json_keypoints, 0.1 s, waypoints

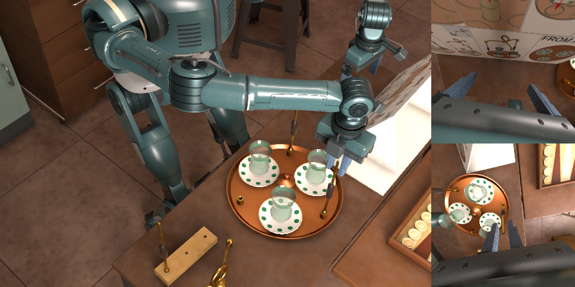R 565 -13 205, 0 -1 -100, 99 17 0, 20. L 378 302 131, -1 1 -100, 0 -100 -1, 110. Base. Camera 937 -657 1119, -49 41 -77, 64 76 -1
{"right": {"points": [564.8, -12.3, 324.7, 545.2, -16.4, 204.7, 584.7, -9.5, 204.7]}, "left": {"points": [378.7, 300.8, 251.4, 377.8, 236.8, 130.8, 378.0, 366.8, 132.0]}, "base": [0.0, 0.0, 0.000]}

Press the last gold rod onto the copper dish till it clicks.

{"right": {"points": [563.2, -15.4, 355.7, 543.7, -19.9, 235.7, 583.2, -12.6, 235.8]}, "left": {"points": [379.2, 300.9, 251.7, 377.3, 237.0, 131.2, 378.2, 366.9, 132.3]}, "base": [-0.6, 0.2, 0.000]}
